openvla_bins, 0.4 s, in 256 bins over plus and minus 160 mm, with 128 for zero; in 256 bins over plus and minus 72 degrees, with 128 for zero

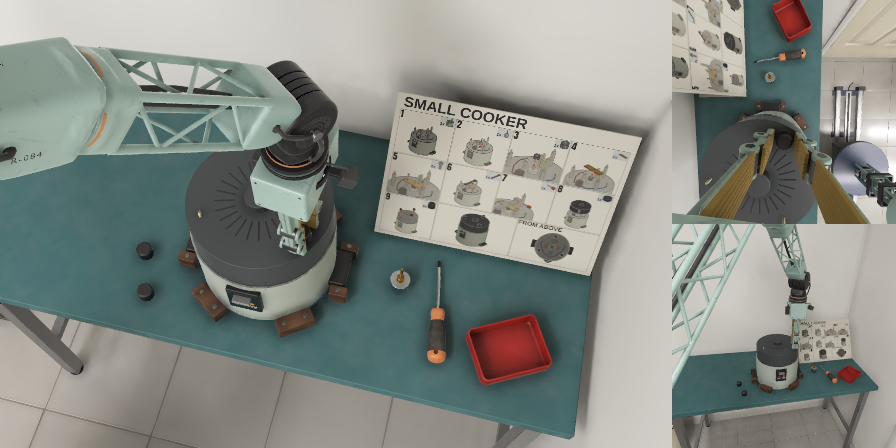R -54 9 1249, 0 44 90, -37 84 -41, 39. Base. Camera 2141, 0 -44 -90

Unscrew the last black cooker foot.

128 128 128 128 153 180 57 128 128 128
